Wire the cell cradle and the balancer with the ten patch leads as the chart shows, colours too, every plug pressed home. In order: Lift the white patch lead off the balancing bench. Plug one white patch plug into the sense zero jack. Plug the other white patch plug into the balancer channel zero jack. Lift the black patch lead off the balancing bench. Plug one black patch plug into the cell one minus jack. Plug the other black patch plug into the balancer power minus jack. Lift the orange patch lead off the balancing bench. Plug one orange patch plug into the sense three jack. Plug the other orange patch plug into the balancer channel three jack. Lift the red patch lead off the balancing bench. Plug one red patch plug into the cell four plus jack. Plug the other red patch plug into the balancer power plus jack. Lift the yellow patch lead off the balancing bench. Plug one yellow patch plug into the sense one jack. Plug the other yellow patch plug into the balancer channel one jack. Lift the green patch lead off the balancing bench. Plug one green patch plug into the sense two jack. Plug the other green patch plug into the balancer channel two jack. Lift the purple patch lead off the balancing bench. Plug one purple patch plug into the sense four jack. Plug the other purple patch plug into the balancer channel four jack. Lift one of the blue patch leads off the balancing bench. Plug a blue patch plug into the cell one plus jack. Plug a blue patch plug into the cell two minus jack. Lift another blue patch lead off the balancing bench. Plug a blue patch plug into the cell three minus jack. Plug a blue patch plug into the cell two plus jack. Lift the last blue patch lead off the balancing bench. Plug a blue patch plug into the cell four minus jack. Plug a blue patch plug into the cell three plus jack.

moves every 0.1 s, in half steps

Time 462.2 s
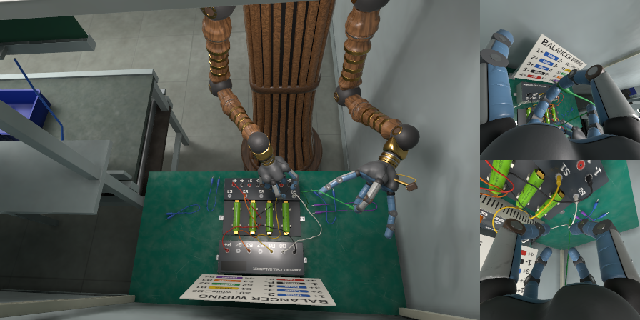C566 R511809345533587463594465502060t500460679i540500679m500540679r461500678e446776462 L562737300442531425488405470005t500512662i616500677m501487662r384500677e586775436

L522500495529502477500
L520500495529502477500
L520502495529500477500
L520502495529500479500
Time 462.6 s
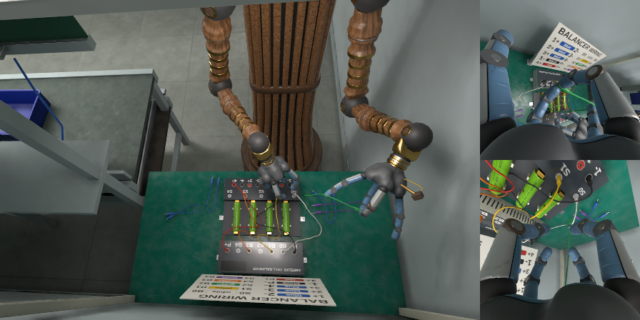C566 R511809345533587463594465502060t500460679i540500679m500540679r461500678e445776462 L567739298449556435472417451005t500512662i616500677m501487662r384500677e589771419

L520502495529500479500
L518502495529500477500
L518502495527500479500
L516500495523500483500
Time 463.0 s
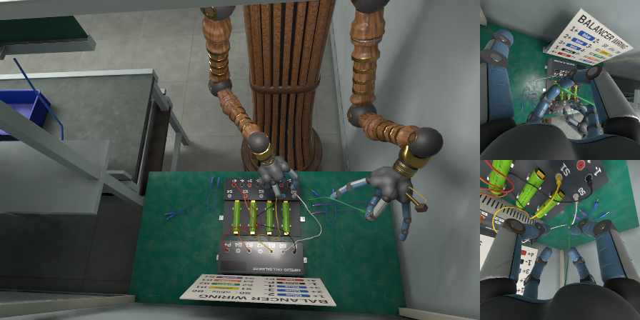C566 R511809345533587463594465502060t500460679i540500679m500540679r461500678e445776462 L572741297460576449460435435005t500512662i616500677m501487662r384500677e592764404

L510498498517500487500
L504498502510500492500
hold
hold
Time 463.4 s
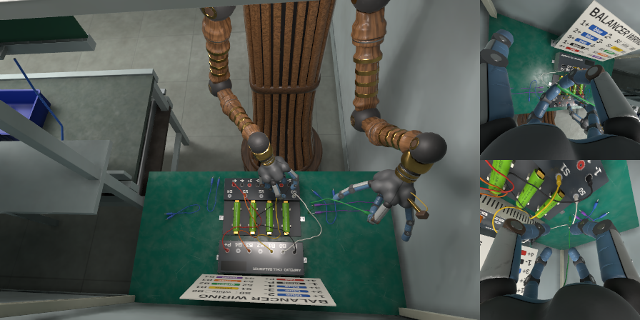C566 R511809345533587463594465502060t500460679i540500679m500540679r461500678e445776462 L574741297465582455456443430005t500512662i616500677m501487662r384500677e593760398

hold
hold
hold
hold
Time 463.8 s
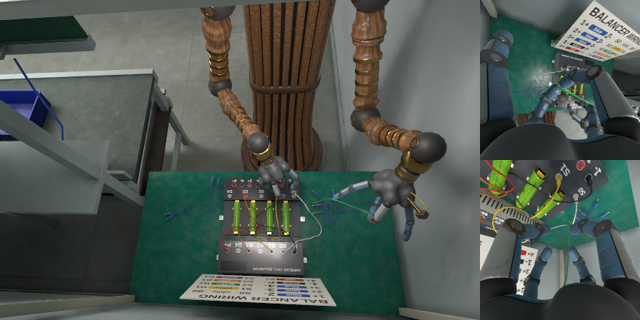C566 R511809345533587463594465502060t500460679i540500679m500540679r461500678e445776462 L574741297465582455456443430005t500512662i616500677m501487662r384500677e593760398

L498498502
hold
L498496502
hold
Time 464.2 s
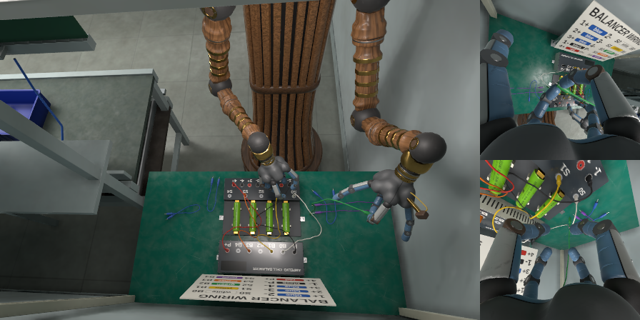C566 R511809345533587463594465502060t500460679i540500679m500540679r461500678e445776462 L574741297465582455456443430005t500512662i616500677m501487662r384500677e593760398

L498498502
hold
hold
hold
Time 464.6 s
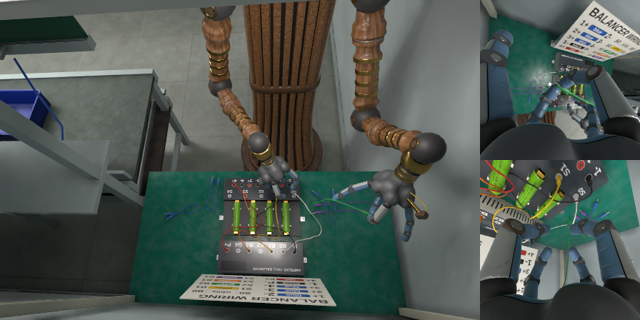C566 R511809345533587463594465502060t500460679i540500679m500540679r461500678e445776462 L574741296465582455456443430005t500512662i616500677m501487662r384500677e593760398

hold
hold
hold
hold
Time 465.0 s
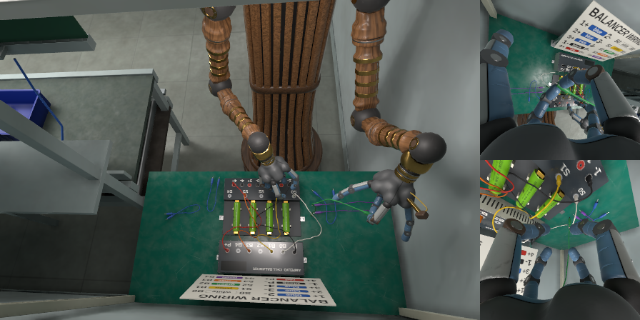C566 R511809345533587463594465502060t500460679i540500679m500540679r461500678e445776462 L574741296465582455456443430005t500512662i616500677m501487662r384500677e593760398

hold
hold
hold
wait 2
L498496504496506496500
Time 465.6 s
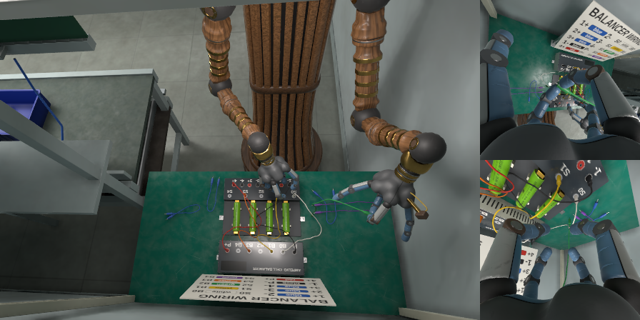C566 R511809345533587463594465502060t500460679i540500679m500540679r461500678e445776462 L574741296465582455456443430005t500512662i616500677m501487662r384500677e593760398

L498496504494514492500
L500494502492520490500
L500492502489524486500
L500492502489528484500
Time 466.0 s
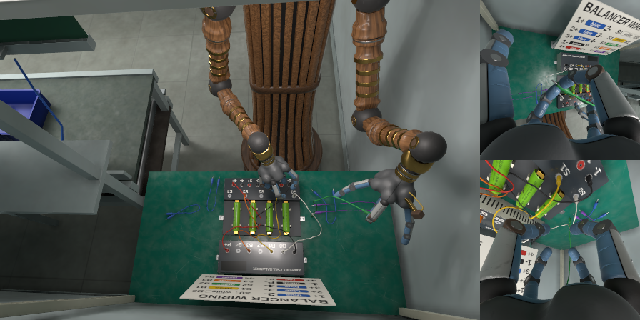C566 R511809345533587463594465502060t500460679i540500679m500540679r461500678e445776462 L574740296465582455442443441005t500512662i616500677m501487662r384500677e594760398

L500492502489528484500
L498492504487528485500
L498492504487528485500
L498492502487528485500
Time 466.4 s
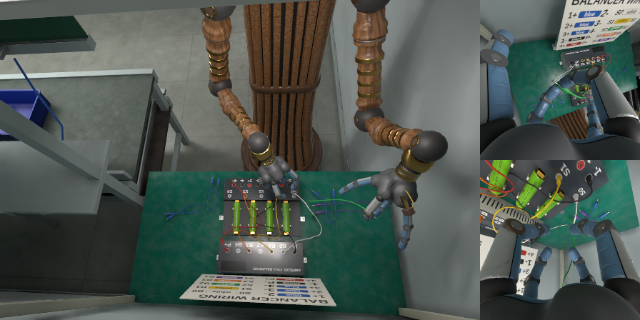C566 R511809345533587463594465502060t500460679i540500679m500540679r461500678e445776462 L574739297465582455424447462005t500512662i616500677m501487662r384500677e596759397

L498492502489528486500
L500492504489528486500
L500492502487528485500
L498490502487528485500
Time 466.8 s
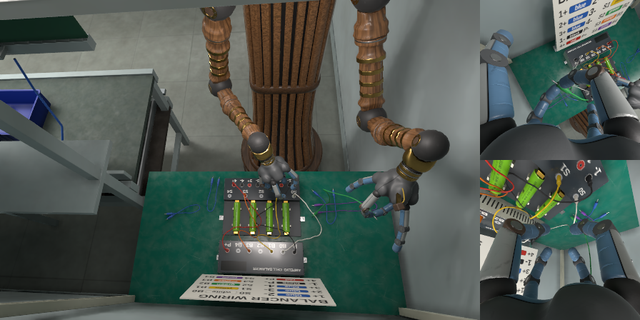C566 R511809345533587463594465502060t500460679i540500679m500540679r461500678e445776462 L574738296465582455412454485005t500512662i616500677m501487662r384500677e598758396

L498490504487528485500
L500492504487528485500
L500492502489528484500
L498492502489528484500e518492493
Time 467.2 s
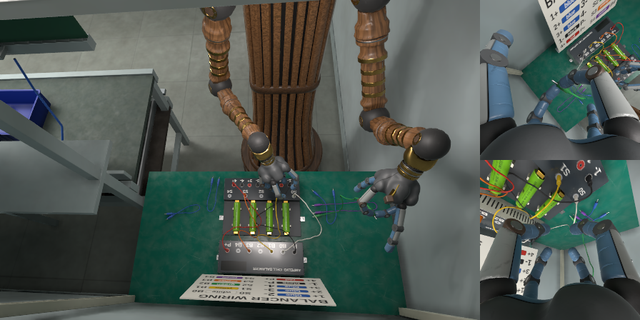C566 R511809345533587463594465502060t500460679i540500679m500540679r461500678e445776462 L574736297465582455407465509005t500512662i616500677m501487662r384500677e601757396

L498492502489526486500
L500492502491522488500
L500494504494516492500
L498496504496508496500
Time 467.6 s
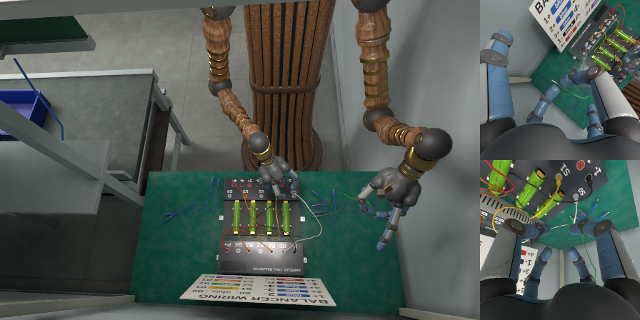C566 R511809345533587463594465502060t500460679i540500679m500540679r461500678e445776462 L574735296465582455407475527005t500512662i616500677m501487662r384500677e603757395

hold
hold
hold
hold
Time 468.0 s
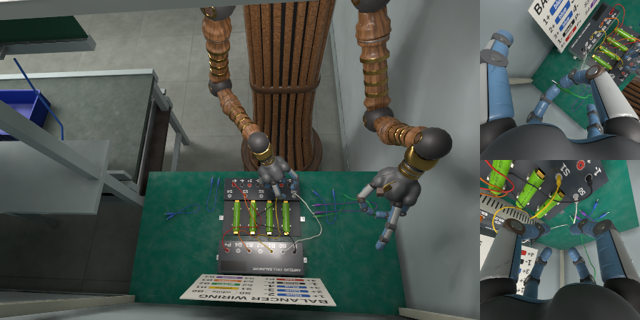C566 R511809345533587463594465502060t500460679i540500679m500540679r461500678e445776462 L574735297465582455407476528005t500512662i616500677m501487662r384500677e603757395

hold
hold
hold
L496498504500494504500
L494498504503488512500
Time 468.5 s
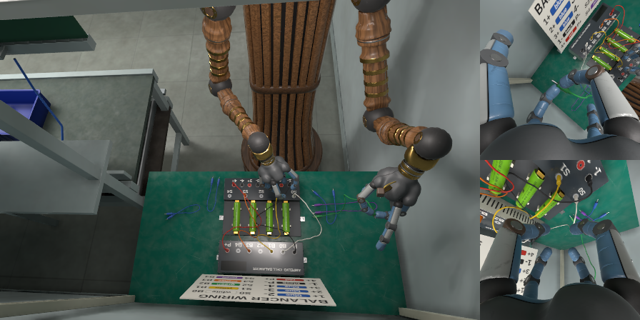C566 R511809345533587463594465502060t500460679i540500679m500540679r461500678e445776462 L574735297464582455407474526005t500512662i616500677m501487662r384500677e603757396

L492498504505484518500
L490496506505478522500
L488498507505476524500
L488498507505476524500
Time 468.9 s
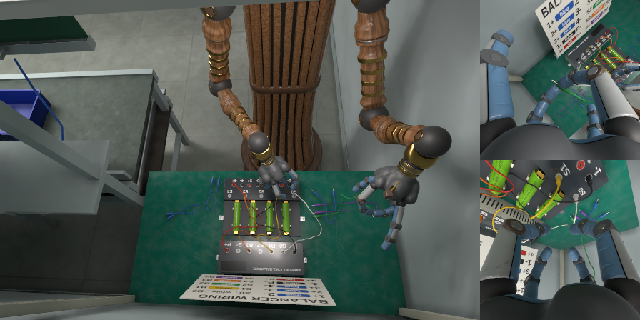C566 R511809345533587463594465502060t500460679i540500679m500540679r461500678e445776462 L572735297459578452410459510005t500512662i616500677m501487662r384500677e600759398

L488496507505476524500
L488498507505476526500
L488498507505476526500
L486498507505476524500
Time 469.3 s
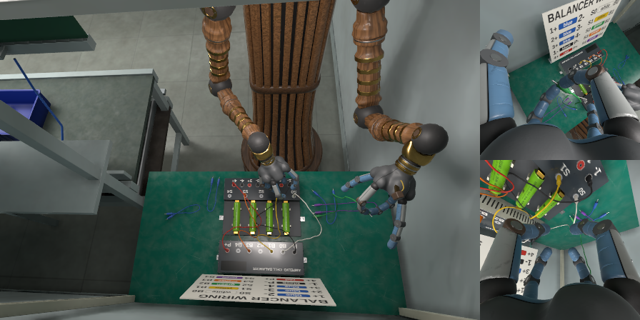C566 R511809345533587463594465502060t500460679i540500679m500540679r461500678e445776462 L569734298454571447419442491005t500512662i616500677m501488662r384500677e597763403

L488496507505476524500
L486498507505476524500
L488498507505476526500
L488500507503476526500
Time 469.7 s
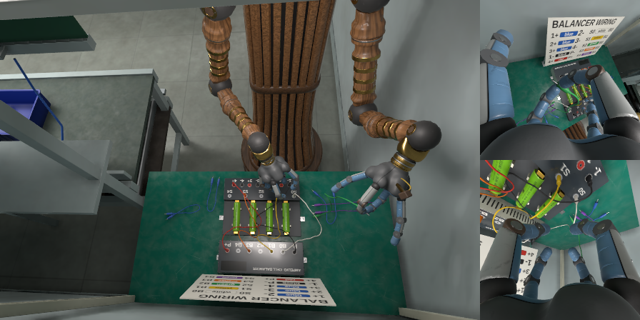C566 R511809345533587463594465502060t500460679i540500679m500540679r461500678e445776462 L567734298452565441435428474004t500512662i616500677m501488662r384500677e593766409

L488500509497480528500
L488500509493486530500
L488502509487492533500
L488504509483494533500
